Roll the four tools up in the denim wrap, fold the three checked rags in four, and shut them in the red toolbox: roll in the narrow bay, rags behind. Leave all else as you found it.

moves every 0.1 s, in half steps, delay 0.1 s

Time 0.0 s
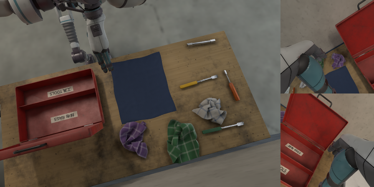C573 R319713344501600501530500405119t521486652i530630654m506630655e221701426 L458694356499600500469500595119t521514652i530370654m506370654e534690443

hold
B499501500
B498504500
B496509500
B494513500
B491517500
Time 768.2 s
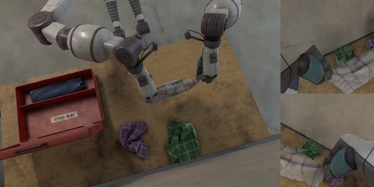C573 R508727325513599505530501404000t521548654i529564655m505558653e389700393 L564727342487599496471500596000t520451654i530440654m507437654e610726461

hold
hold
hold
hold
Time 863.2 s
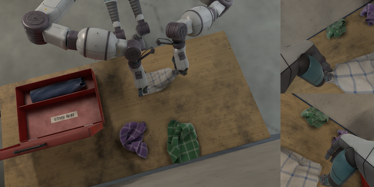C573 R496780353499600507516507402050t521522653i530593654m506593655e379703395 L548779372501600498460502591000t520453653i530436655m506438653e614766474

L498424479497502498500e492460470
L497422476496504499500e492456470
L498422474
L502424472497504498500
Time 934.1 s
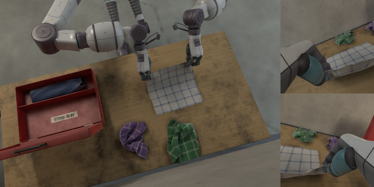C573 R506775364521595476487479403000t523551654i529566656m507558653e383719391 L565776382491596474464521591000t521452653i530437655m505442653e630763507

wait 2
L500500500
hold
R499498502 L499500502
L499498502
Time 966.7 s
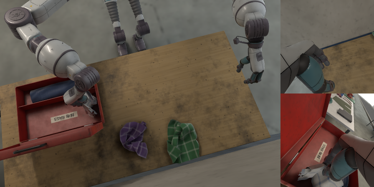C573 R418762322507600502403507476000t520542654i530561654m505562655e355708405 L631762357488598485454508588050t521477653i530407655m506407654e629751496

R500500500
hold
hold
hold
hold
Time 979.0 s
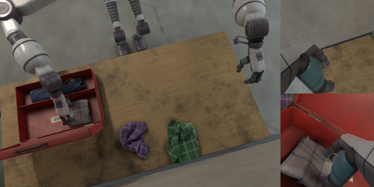C573 R392797317500600498511498401060t521517653i530598655m506598654e319728436 L631762357488598485454508588050t521477653i530407655m506407654e629751496

hold
R498502499
R496502499
R491502499
R483502496500498500500
R476502493
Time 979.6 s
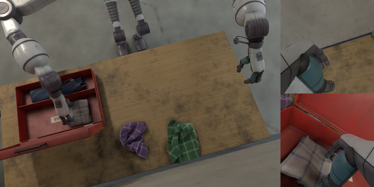C573 R391797317500600498511498401060t522517654i530598655m506598654e319728436 L631762357488598485454508588050t521477653i530407655m506407654e629751496

R468504493
R464504492498498499500t499501499
R462502491
R462504491500498500500
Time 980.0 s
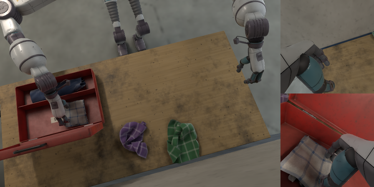C573 R385797315500600498513498401060t522517654i530598655m506598654e317729438 L631762357488598485454508588050t521477653i530407655m506407654e629751496

R464504489500496500500
R462502491
R462502491t499500500
R462504491500498500500
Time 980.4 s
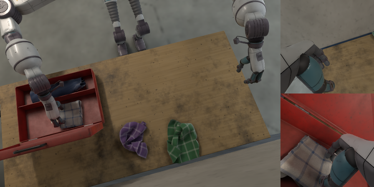C573 R378798313500600499515498401060t522518653i530598655m506598654e316730439 L631762357488598485454508588050t521477653i530407655m506407654e629751496

R462502491
R462502491498498499500t499500501
R462502491498498499500
R462502491500496500500
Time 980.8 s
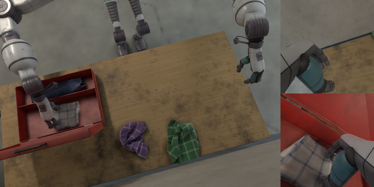C573 R370798311501600498516498401060t521518653i530598655m506598654e315731441 L631762357488598485454508588050t521477653i530407655m506407654e629751496

R462504491
R462504491499498502500
R462504491499498502500
R462504491
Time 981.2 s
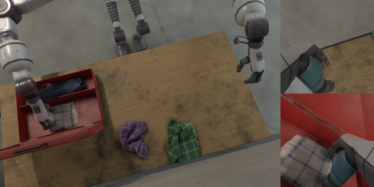C573 R363797309501600499518498402060t521518654i530598655m506598654e315731442 L631762357488598485454508588050t521477653i530407655m506407654e629751496

R462504491498498499500t500499500
R462504491498496499500
R462504491t500499499
R462504491500498500500
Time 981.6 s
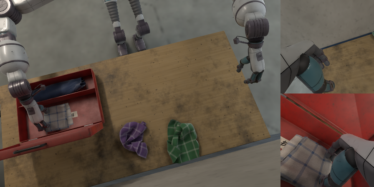C573 R355797308501600498520498402060t521517654i530598655m506598654e314732442 L631762357488598485454508588050t521477653i530407655m506407654e629751496

R462504491500498500500
R462502491
R462502491500498500500
R462502491500496500500t500501501
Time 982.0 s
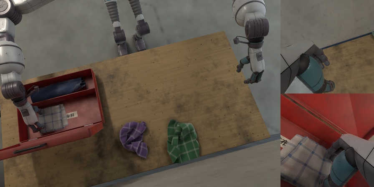C573 R348798306501600499521498402060t521517653i530598655m506598654e314732442 L631762357488598485454508588050t521477653i530407655m506407654e629751496

R462504491
R462504491
R467504492497498501500
R471504492
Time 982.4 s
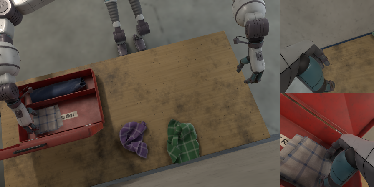C573 R341797304501600499523499403060t521518653i530598655m506598654e315733441 L631762357488598485454508588050t521477653i530407655m506407654e629751496

R477504494500498500500
R485504497
R494504498
hold
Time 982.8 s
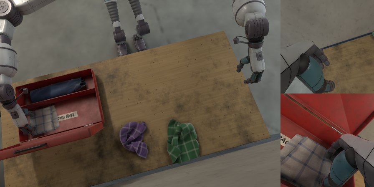C573 R336797303501600499524499403059t521518654i530598655m506598654e315733441 L631762357488598485454508588050t521477653i530407655m506407654e629751496

Rt500499499
hold
R500502500t500501500i500498500m500499500
R501494498t500505500i500495500m500495500
R504482501
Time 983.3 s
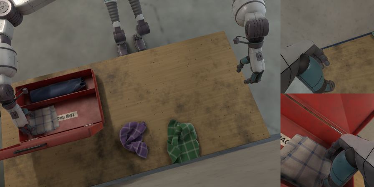C573 R336797303501600499524498403059t522518653i530597655m506598654e315733441 L631762357488598485454508588050t521477653i530407655m506407654e629751496

R511458502t500504500i500494500m500495500
R518436505497500501500t500504500i500494500m500495500 L498498499498500499500
R532422510m500495500
R546418515t500503500 L497500498
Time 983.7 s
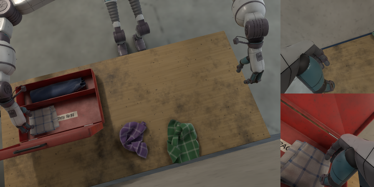C573 R338788303501600497524497403046t522524653i530590655m506591654e315732442 L631762357489598485454508588050t521477653i530407655m506407654e629751496

R559420516498500499500t500499500m500501500 L495500497500502500500
R568424518t500509499i500494499m500497500 L492500494
R574430520498498499500t499500500i500500499m500499500e498484506 L493500493500502500500e498500499
R578434520498498499500t500501500i500500499m500499500 L491500492e497500493
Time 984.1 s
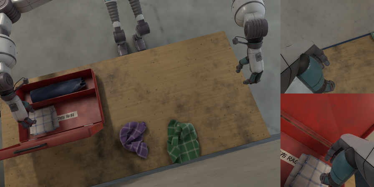C573 R350772307501600496524496403038t522528653i530585654m506588654e313730444 L630761356488598485455508589050t521477653i530407655m506407654e629751496

R583446524498498499500t500499500i500503500 L490500490500502500500
R589462525498498499500 L485500490
R595474524498498499500i500501501 L484500489501502498500
R599482525498498499500 L482500487
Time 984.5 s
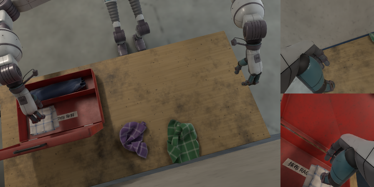C573 R368762312501600494526494404039t522528653i530588654m506588654e313728444 L628761354488598485456508589050t521477653i530407655m506407654e628751494

R601488526498498499500e512490486 L480500486501502498500
R601488526t500500501e511486484 L480500486501504498500
R601486526498498499500e515486479 L480500486
R603488527498496499500e518488474 L480500486
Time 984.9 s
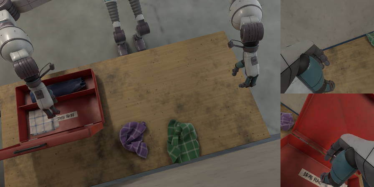C573 R388759318502600493526493404040t521528653i530588655m506588654e315726441 L624761351489598486458508590050t521477653i530407655m506407654e627751490

R603490527e520488470 L480502486499502497500
R601490526e526484467 L481500485
R603490527500498500500 L480500486501502498500
R603488527498496499500 L479502485
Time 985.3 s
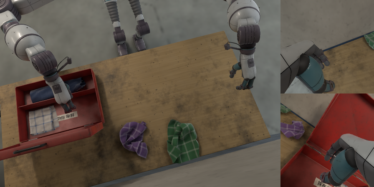C573 R409757324502600492528492404040t521528654i530588655m506588654e319723436 L620761349490599486459509591050t521477653i530407655m506407654e626751487

R603490523 L477498484501502498500
R603492520e542478454 L475500483499504497500
R605496517e547478450 L472500478499504497500
R606496512500502500500e554474447 L468502476
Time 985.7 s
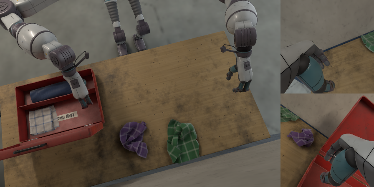C573 R430755329502600491529491405040t521528654i530588655m506588654e326720427 L615762345491599487461509592050t521477653i530407655m506407654e624751483

R606500508e556478447 L465504473501504498500
R605500507498502499500e562482446 L464504475
R606500508498502499500e566480446 L462502474499504497500
R606500508500502500500e571478447 L464500475501504496500
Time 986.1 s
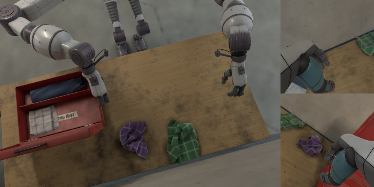C573 R452755331502600491528491404040t521528654i530588655m506588654e338715416 L608762340492599488463508593050t521477653i530407655m506407654e621751478

R606500508500504500500e578478447 L464502475
R605502507e581482449 L464504475501502498500
R605502499500502500500e582486452 L462506471501504498500
R600504489500502500500e585490454 L458500469501504496500
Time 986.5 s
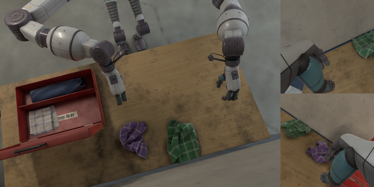C573 R473755332502600491526491404040t521528654i530588655m506588654e354711405 L601763335494599489465508593050t521477653i530407655m506407654e617751472

R593512474498502499500e588496457 L451502466501504496500
R587516458498504499500e588498461 L444504461
R582520445e588502464 L441504459501502498500
R578522437498504499500e589508466 L442506457502502497500
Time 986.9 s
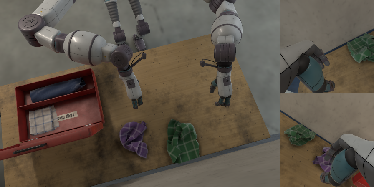C573 R492757326502600491524491403040t521528654i530588655m506588654e372709396 L590763327495599489468508594050t521477653i530407655m506407654e612750464

R571522440e583510472 L445502460501504496500
R562520446498502499500e576508477 L449502465
R544516460 L463502477
R527506475 L477500484
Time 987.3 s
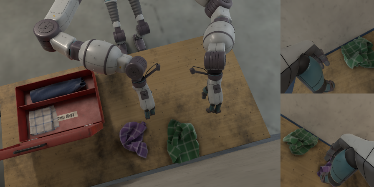C573 R507762315502600492522492403040t521528654i530588655m506588654e390711390 L580764319497600491470508595050t521477653i530407655m506407654e604749455

R511502488
L496498499
hold
hold
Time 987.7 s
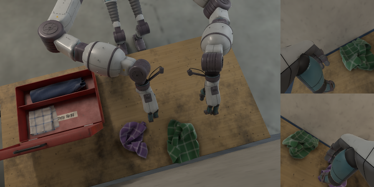C573 R509762312502600491522491403040t521528654i530588655m506588654e395712389 L578764318497599490470508595050t521477653i530407655m506407654e602749453

L496504495t500501500i500499500m500499500
L491508489501500498500t500503500i500497500m500497500
L480514479501496498500
L473518472501494498500
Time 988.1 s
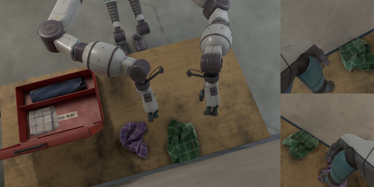C573 R509762312502600491522491403040t521528654i530588655m506588654e394712389 L577765317498600491470508595053t521478653i530405655m506405654e601749452

L466524464502492497500
L462528459501492496500
L459530457501492496500e454496461
L459530457501492496500
